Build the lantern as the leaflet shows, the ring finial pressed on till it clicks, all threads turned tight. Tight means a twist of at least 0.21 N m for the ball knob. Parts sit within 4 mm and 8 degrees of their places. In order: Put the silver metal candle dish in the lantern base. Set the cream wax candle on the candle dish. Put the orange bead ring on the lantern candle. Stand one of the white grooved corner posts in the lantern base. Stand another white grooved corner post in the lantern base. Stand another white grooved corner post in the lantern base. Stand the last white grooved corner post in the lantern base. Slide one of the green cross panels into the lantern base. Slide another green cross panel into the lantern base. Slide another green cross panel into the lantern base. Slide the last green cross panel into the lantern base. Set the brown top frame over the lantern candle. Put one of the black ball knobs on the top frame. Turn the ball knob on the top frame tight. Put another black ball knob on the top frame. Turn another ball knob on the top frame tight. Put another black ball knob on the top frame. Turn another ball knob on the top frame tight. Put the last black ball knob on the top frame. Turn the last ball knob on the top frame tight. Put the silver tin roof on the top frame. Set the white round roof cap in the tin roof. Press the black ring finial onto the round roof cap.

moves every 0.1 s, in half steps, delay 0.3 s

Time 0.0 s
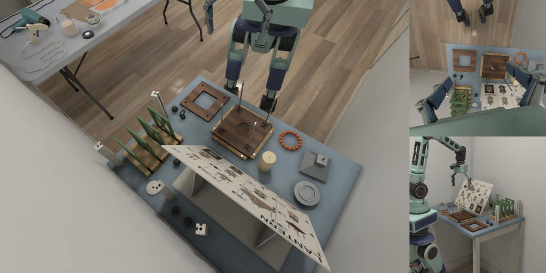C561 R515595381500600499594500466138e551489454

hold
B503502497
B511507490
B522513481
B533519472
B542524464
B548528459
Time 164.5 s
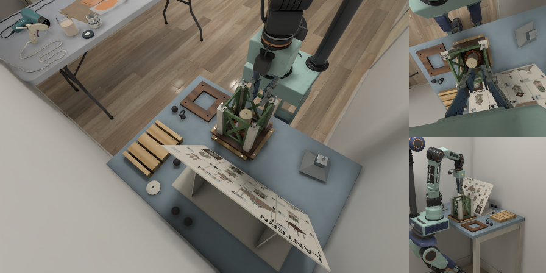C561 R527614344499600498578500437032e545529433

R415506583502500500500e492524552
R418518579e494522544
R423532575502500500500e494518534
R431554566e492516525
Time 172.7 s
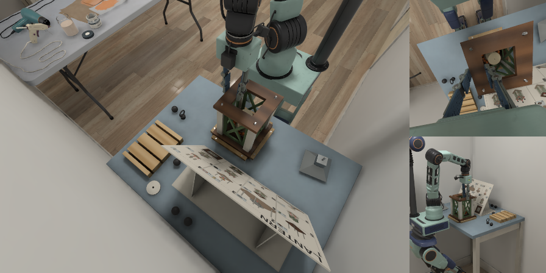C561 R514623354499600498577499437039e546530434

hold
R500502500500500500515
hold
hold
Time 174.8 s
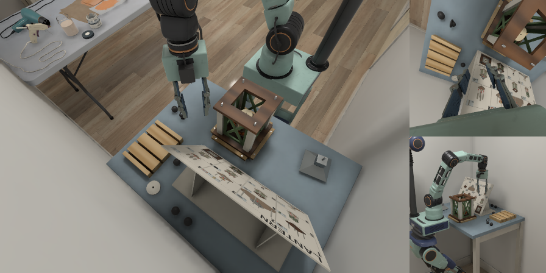C561 R479616328506598481598499521048e510542419

R462594469492472500500
R478608480494484499500
R486610491496490499500
R490600491498492501500
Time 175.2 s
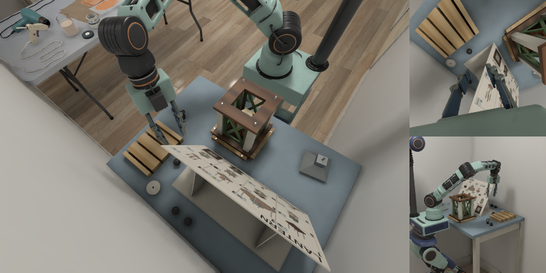C561 R465629316516596477583500556048e491561411

R495576495498496501500
R499548498
R498524500
hold
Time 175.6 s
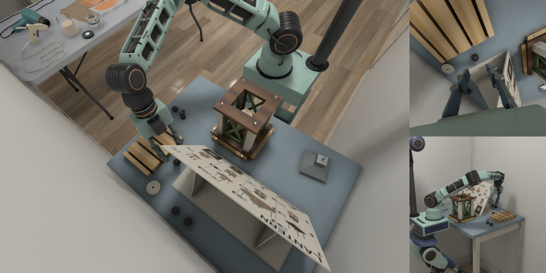C561 R462650314519596477578500563048e485570409

R500502500
hold
hold
hold
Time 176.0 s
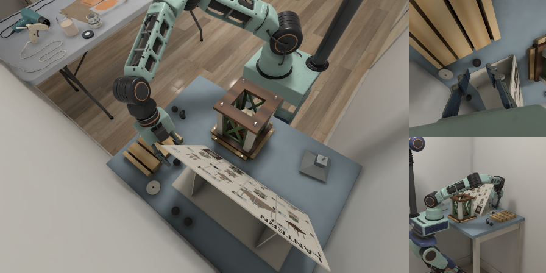C561 R461657314518595476578501563048e483573409

R500512500500498500500
R500526500
R500542500
R502546500
R500534500
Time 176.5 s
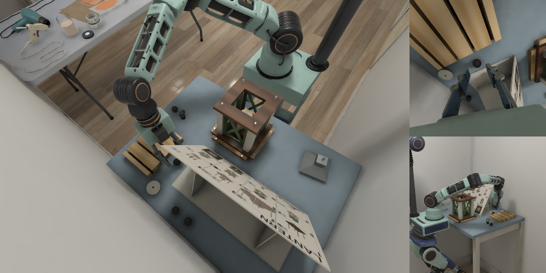C561 R461660314518595477577501564048e482574409

R500518500
R500508500
hold
hold
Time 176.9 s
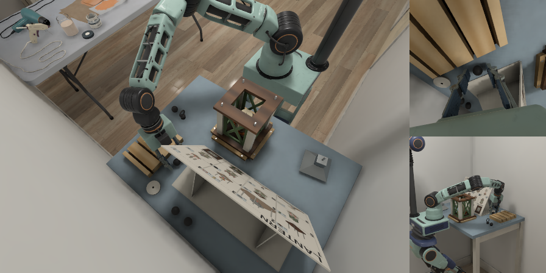C561 R461667314519595477577501564048e481578409

R500498500500500500468
hold
hold
hold
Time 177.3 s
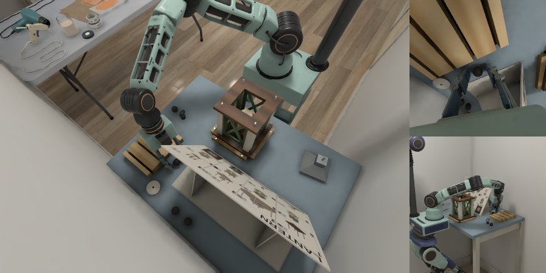C561 R461667314518595477577501564047e481578409

hold
hold
hold
hold
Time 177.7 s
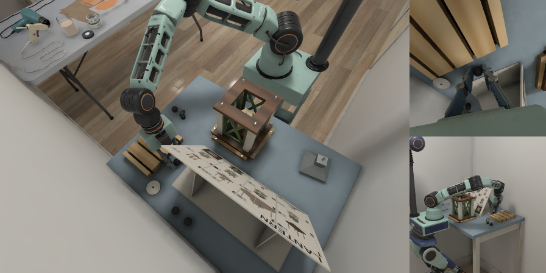C561 R461667314518595477577501564027e481578409

R501488502
R502474509e511478507
R509454525
R516440545
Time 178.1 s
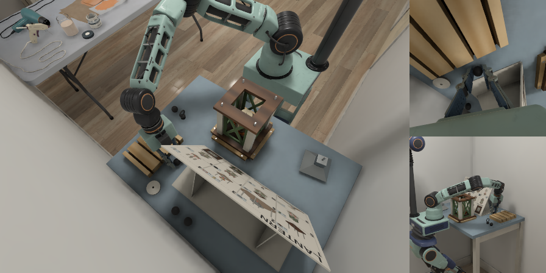C561 R461666314518595477577501564026e481577409

R526428566
R535426580
R544426584
R550426586
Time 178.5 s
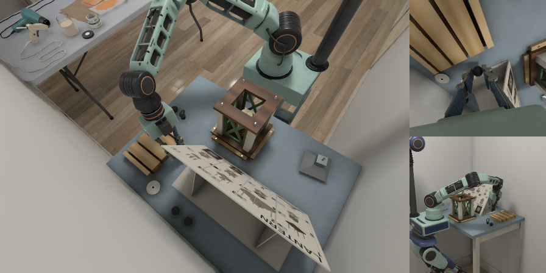C561 R465654323518596476577502563026e487568418

R555428581
R562426578
R570426570
R576428561
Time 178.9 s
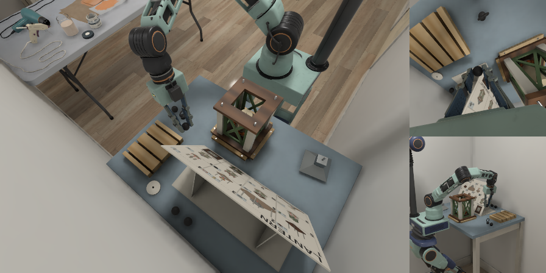C561 R474640339517596476577502563026e496558432

R583430550
R591434540
R603446526
R610458513e545496535
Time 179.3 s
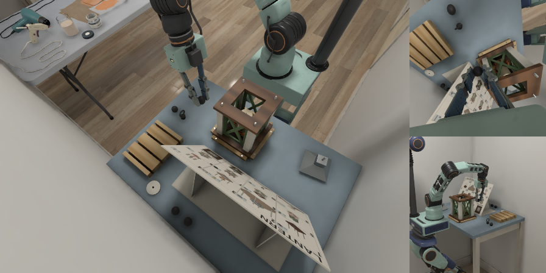C561 R492622355517596476577502563026e519547450

R613470498e533498524
R618480486e526496512
R619492474e519490496
R615498465e514484485
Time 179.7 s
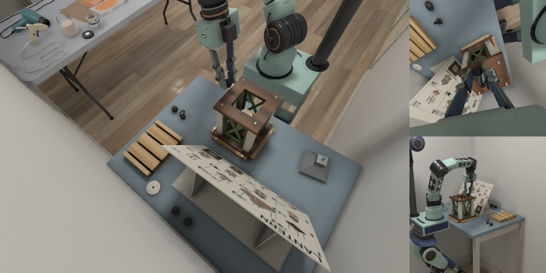C561 R515612358517596476577502563026e531545458

R599504463e507482477
R578508467e503484476
R549510476e500490482
R526510487e498496491
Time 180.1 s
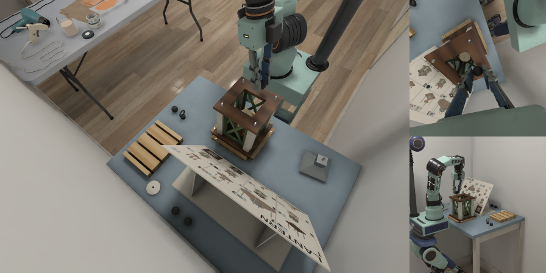C561 R539612351518596477577501564026e535541455

R512504494
hold
hold
hold
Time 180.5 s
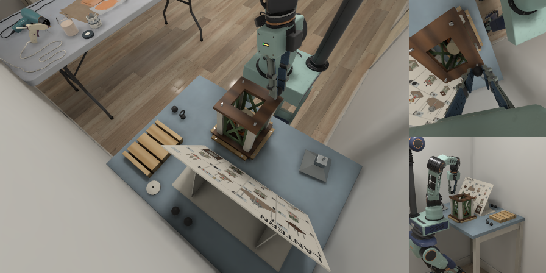C561 R547614348519595477577500564026e536540452

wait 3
R498504500
R498508500
R500508500
R500508500
R500508500
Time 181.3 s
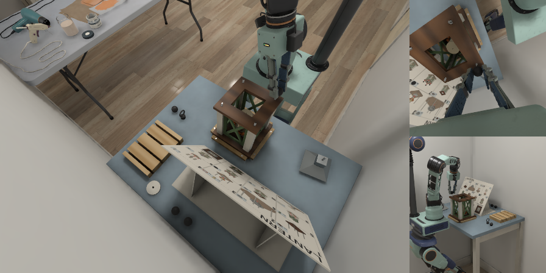C561 R546615348519595476577500564026e536540452

R500506500
R500504500
R500504500
R500504500
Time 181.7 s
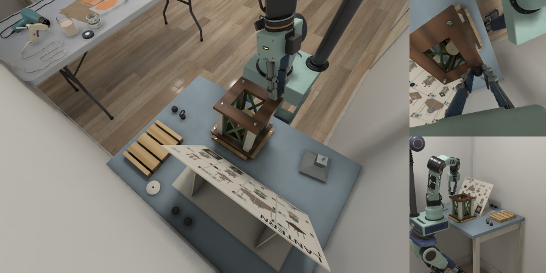C561 R546616348519595476577500564026e536540452

hold
hold
hold
R500504500
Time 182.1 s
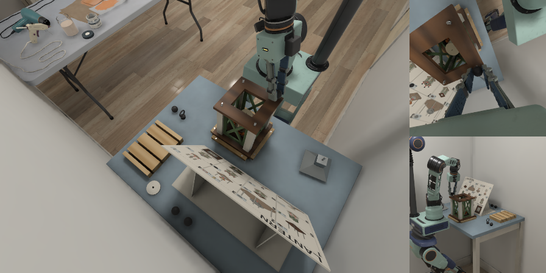C561 R546617347519595476577500564026e536540451

R500508500
hold
R500502500500500500514
hold
hold
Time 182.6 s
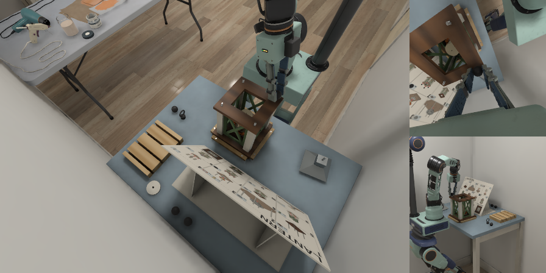C561 R546618348519595476577500564026e536539451

hold
hold
hold
R500500500498480508500
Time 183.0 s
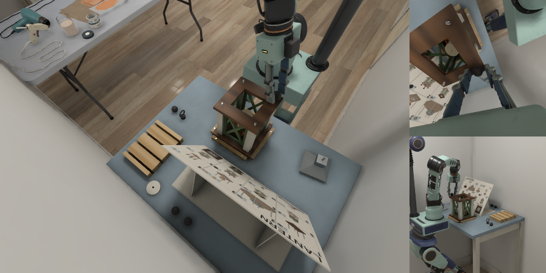C561 R546618348519595476577500564041e536539451

R500500500495454513500
R500500500494428519500e450514486
R500500500492408525500
R499500498492400527500
R499500498494398525500e434520464
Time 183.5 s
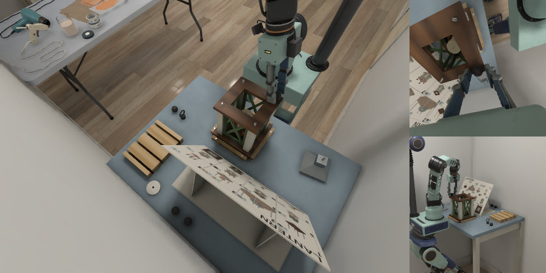C561 R547618348518596478560507580041e530541449

R500500498497398524500
R500500498497398522500
R500500498497396520500e435528452
R500500498498396518500
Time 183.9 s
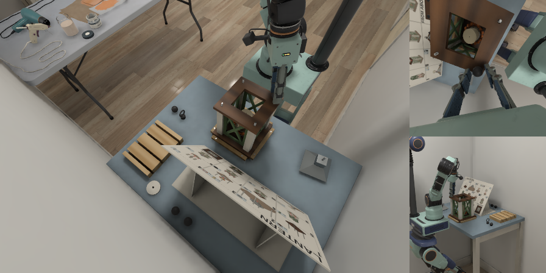C561 R547618347513598485486517598041e516545442

R500500498500398516500
R500500498503398515500e445532436
R500500498505396514500
R500500498506400512500e453536429
